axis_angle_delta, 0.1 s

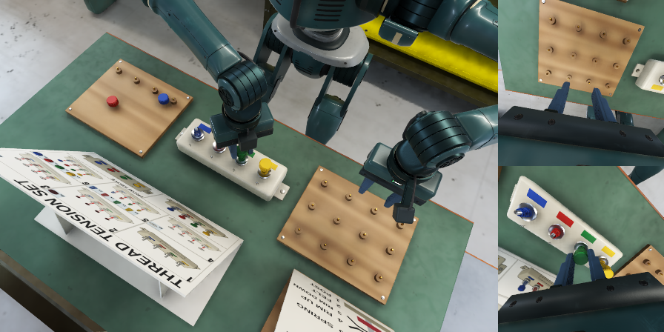R 451 49 96, 0 0 -100, -77 64 0, 25. L 406 329 129, -1 0 -100, 1 -100 0, 42. Base. Camera 734 225 706, -38 -21 -90, -53 85 3

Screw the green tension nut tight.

right position: 0.0 0.0 0.0; rotation: -0.01 0.00 -1.00 28.7; gripper: 2.0
left position: 0.0 0.0 0.0
base: 0.0 0.0 0.0
